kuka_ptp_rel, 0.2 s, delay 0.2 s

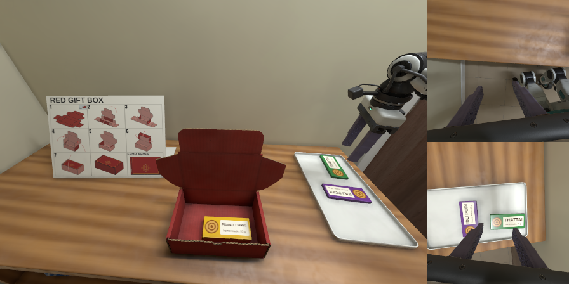R joints 95 66 -79 70 -96 100 -59, 508 -524 128, 10 -3 -99, 88 -46 10, 68. L joints 131 87 -102 125 -70 112 -138, 298 379 171, 0 0 -100, 0 -100 0, 70. Torso joints 285. Base. Camera 157 -12 452, 81 -11 -57, -14 -99 0

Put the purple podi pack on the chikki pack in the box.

R: PTP_REL {A1 -0.24, A2 0.86, A3 0.31, A4 1.81, A5 0.88, A6 1.13, A7 -15.67}
R: GRIP(68.8)
L: PTP_REL {A1 0.00, A2 -0.04, A3 0.01, A4 0.01, A5 0.02, A6 0.00, A7 0.05}
